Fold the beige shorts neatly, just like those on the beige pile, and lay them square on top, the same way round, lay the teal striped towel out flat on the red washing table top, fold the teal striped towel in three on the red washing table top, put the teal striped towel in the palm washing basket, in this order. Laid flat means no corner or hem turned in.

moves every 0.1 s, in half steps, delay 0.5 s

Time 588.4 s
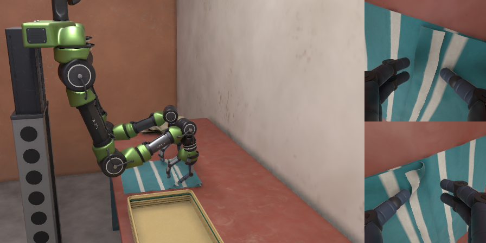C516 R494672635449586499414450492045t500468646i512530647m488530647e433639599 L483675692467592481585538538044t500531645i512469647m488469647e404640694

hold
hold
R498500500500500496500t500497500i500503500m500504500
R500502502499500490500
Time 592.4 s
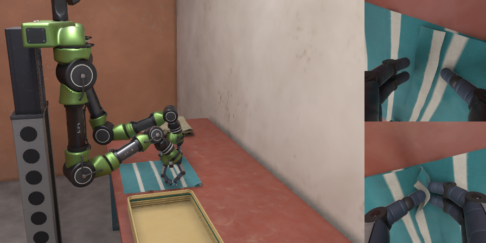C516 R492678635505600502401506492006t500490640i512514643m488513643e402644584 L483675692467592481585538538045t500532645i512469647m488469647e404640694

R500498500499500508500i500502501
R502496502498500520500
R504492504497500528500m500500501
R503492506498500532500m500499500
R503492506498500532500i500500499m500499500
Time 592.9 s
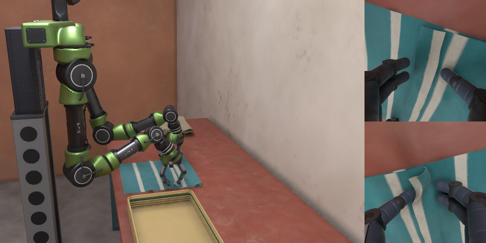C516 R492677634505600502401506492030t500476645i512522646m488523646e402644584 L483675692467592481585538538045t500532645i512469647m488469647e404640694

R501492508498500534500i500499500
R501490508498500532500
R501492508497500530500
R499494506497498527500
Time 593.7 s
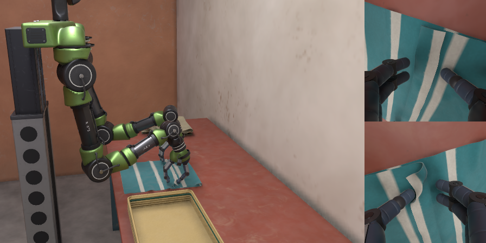C516 R492676636471596499405471492031t500476645i512523647m488523647e420642595 L483675692467592481585538538045t500532645i512469647m488469647e404640694

R491496505499500510500
R490498503
hold
hold
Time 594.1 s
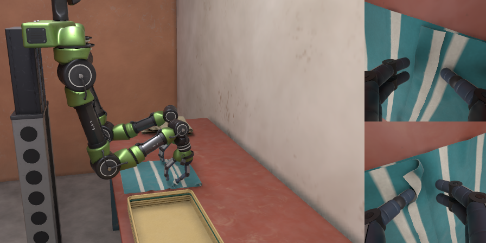C516 R491675637459591498409459492031t500476645i512523647m488523647e425641597 L483675692467592481585538538045t500532645i512469647m488469647e404640694

hold
R492498501
R486498502
R482498502
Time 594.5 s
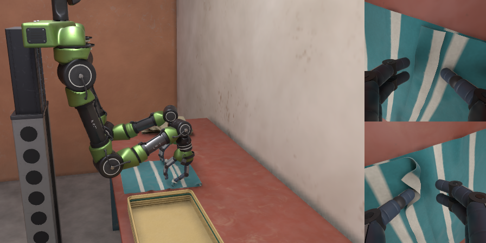C516 R490674638453588498412453492031t500476645i512523647m488523647e427641598 L483675692467592481585538538045t500532645i512469647m488469647e404640694

R482500502 Lt500502501
R484500502
R484500502
R484498500
R482498500500500502500 L498500500
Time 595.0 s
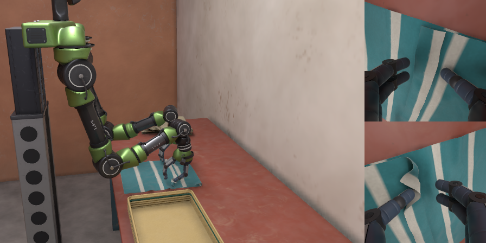C516 R488674638453588498412453492031t500476645i512523647m488523647e426641598 L483675692467592481585538538045t500532645i512469647m488469647e404640694

R482498500 Lt500502500
R482500502
R484500502
R484500500
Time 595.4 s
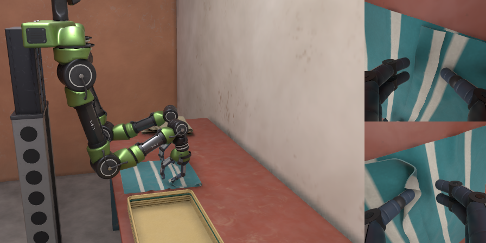C516 R486674639453588498412453492031t500476645i512523647m488523647e425641598 L483675692467593481585538538045t500532646i512469647m488469647e404640694

R482498500
R482498500
hold
hold
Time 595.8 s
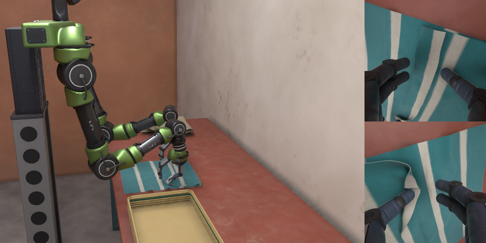C516 R483674639453588498412453492031t500476645i512523647m488523647e423642597 L483675692467592481585538538045t500532646i512469647m488469647e404640694

R498500500
Lt500501500
hold
hold
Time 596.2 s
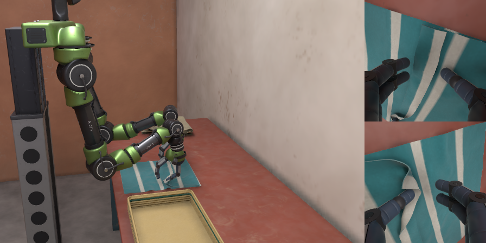C516 R480674639453588498412453492031t500476645i512523647m488523647e420642596 L483675692467592481585538538045t500532646i512469647m488469647e404640694

R500498502500500496500t500497500i500503500m500503500
R504496504501500492500t500496500i500504500m500504500
R507496505501500488500t500495500i500505500m500505500
R509494505502500486500
R509494505502500484500t500496500i500505499m500504500
R508494503502500482500t500496500m500504500
R508494501502500480500t500496500i500505500m500504500
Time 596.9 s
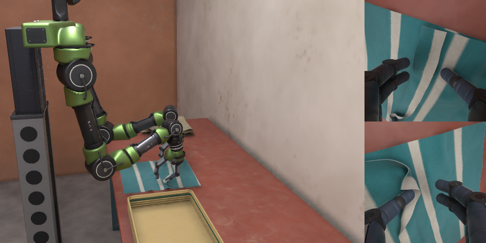C516 R480674639453588498412453492031t500475645i512523647m488524647e420642596 L483675692467592481585538538045t500532645i512469647m488469647e404640694

R510494499502500480500t500496500i500504500m500504500
R509494495502500480500
R509494489502500480500
R507494487502500482500
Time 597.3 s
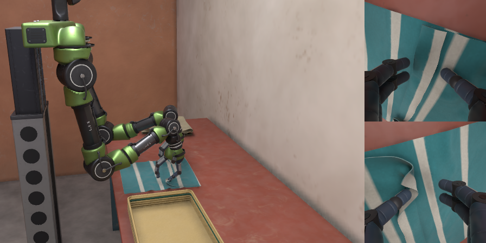C516 R482674640462592499408462492043t500470645i512529647m488529647e418643595 L483675692467592481584538538045t500532645i512469647m488469647e404640694

R506496485500502484500
R506496485500502486500
R505496487501500488500
R501498490
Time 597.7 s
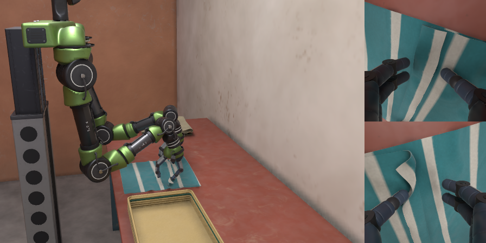C516 R484673640474596500404474491051t500466645i512533646m488533647e414643592 L483675692467592481585538538045t500532645i512469647m488469647e404640694

R500498496
hold
hold
hold
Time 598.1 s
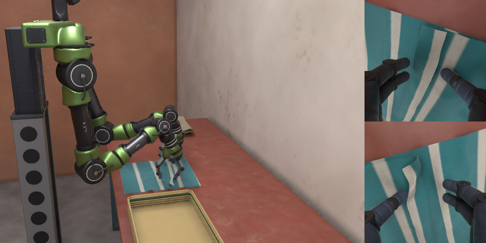C516 R486672638482598500402482492051t500465645i512534646m488533647e411644590 L483675692467592481584538538045t500532645i512469647m488469647e404640694

hold
R498500500
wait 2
R500500498500500498500t500502500i500499500m500498500 L498494500502500496500t500506501i500496500m500496500
R502500498500500496500t500508499i500494499m500494499 L496490500503500494500
R504500496501500494500t500501500i500499500m500499500 L496490502505500489500t500506500
R506500495501500494500t500509498i500492499m500492499 L494492505507500487500t500501500
R505502493501500492500t500500501i500498501m500499501 L491496509506500485500t500499499
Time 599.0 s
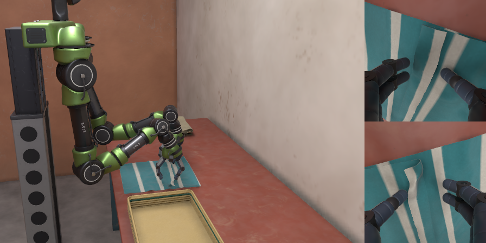C516 R486672637485599501401486492051t500465645i512534646m488533647e410644589 L483675692467592481584538538045t500532645i512469647m488469647e404640694

R505502493501500492500t500506499i500496499m500496499 L489498511508500485500
R505504493501500492500t500498501i500501500m500501500 L486502516508500483500
R505504493501500490500i500501500m500501500 L484502516510500483500
R505506493501502490500t500497501 L482504516510500483500
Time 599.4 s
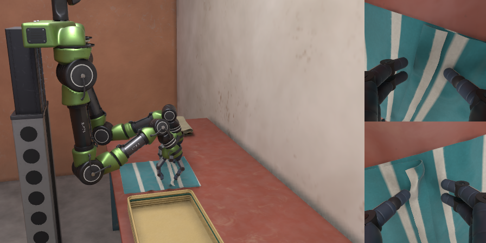C516 R487672636487599501401487492044t500470645i512531646m488530646e409644589 L483674693470594483586534538054t500537646i512466647m488466647e402641694

R503508494501500490500 L484504516510500481500
R501508494501500492500 L485504514510500481500
R499508494499500492500 L487506512508498483500
R499510494499500492500 L491508505508498485500
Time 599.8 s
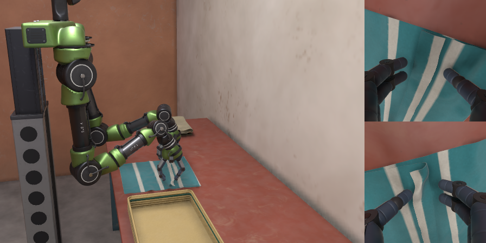C516 R488673635492600501401492491037t500473645i512527646m488527646e407644588 L482673695479597487589524540053t500536645i512466647m488466647e396642694

R497512494 L494508503506500485500
R497512494502500496500 L496510500507500487500
R498510496 L496512498505500489500
L498508498
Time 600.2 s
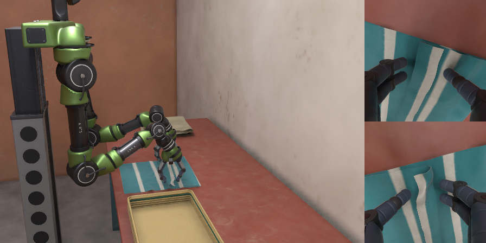C516 R489674634498600502400498492041t500470645i512529646m488529646e405644586 L480674698491599493591511541053t500536645i512466647m488466647e387643694

R498504498500500498500 L498504498i500501500m500501500
Rt500504499i500498500m500497500 L496500500t500496499i500504499m500503499
R496500498t500503500i500497500 L494500501t500497500i500504500m500504500
R494498497t500505499m500496500 Lt500496500
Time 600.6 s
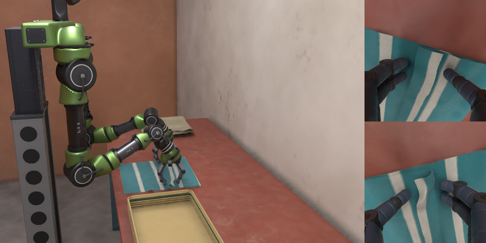C516 R490677633501600502400502492041t500470645i512529646m488529646e402644584 L479676699500600498591500542053t500536645i512466647m488466647e379644694

R492498497t500513497i500490498m500490498 L494498499t500489499i500508499m500509499
R492498497t500522492i500483495m500483495 L492498499t500499500i500501500m500501500
R494498499500500498500t500522492i500482495m500482495 L492500499t500493499i500507499m500506499
R494498499t500516494i500486496m500486496 L492500499502500498500t500500501i500501501m500501501
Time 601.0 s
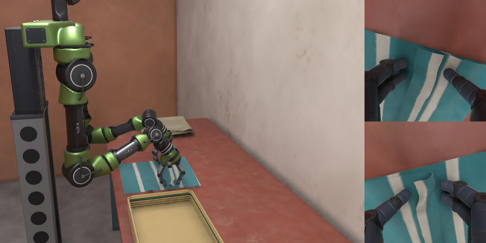C516 R489677633502600502400502492039t500472645i512528646m488528646e401644584 L478677699502600499591499542050t500535645i512467646m488467646e378644694

R494500499t500488506i500506504m500507504 Lt500495499i500504499m500504499
R494500499t500489507i500507504m500506504 L494498497t500499501i500501501m500501501
R494500501t500493505i500504503m500503503 L495498494t500495499i500505499m500504499
R494498505t500493502i500504501m500505501 L497500492t500501501i500499501m500499501
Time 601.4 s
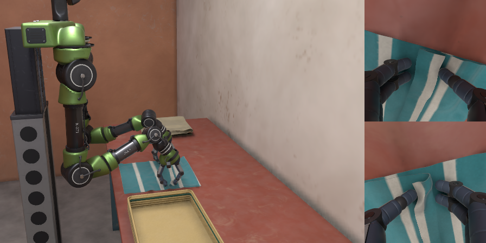C516 R488677632502600502400503492011t500488641i512516644m488515644e400643583 L477677699502600499591498542039t500528645i512472646m488473646e377644694

R495498507t500495501i500503501 L499500490i500499500m500499500
R495498509 L501500490m500499501
R495500511t500499500i500501500m500500501 L501498490t500500501i500501500
R493500511500500498500t500504499i500497499m500496499 L499498488t500496499i500504499m500504499
